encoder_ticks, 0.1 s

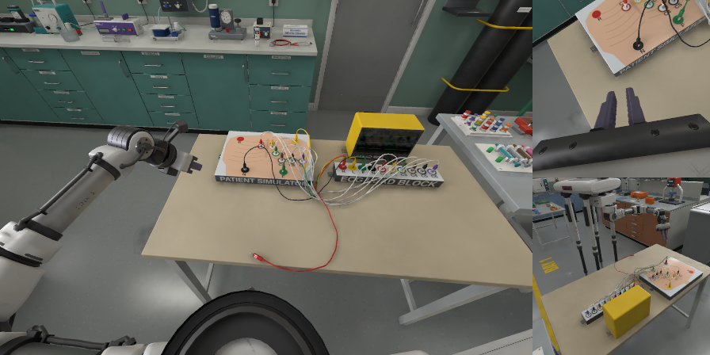R joints -79 87 84 113 -94 -60 5, 759 92 1003, 46 -38 -81, -63 -78 1, 17. Torso joints 675. Base. Camera 247 -17 1466, 66 -15 -74, -22 -98 0
1145,3041,3005,3339,981,1362,2110,17,675,0,0,2048

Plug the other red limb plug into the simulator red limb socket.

1145,3048,3008,3351,981,1352,2109,17,675,0,0,2048
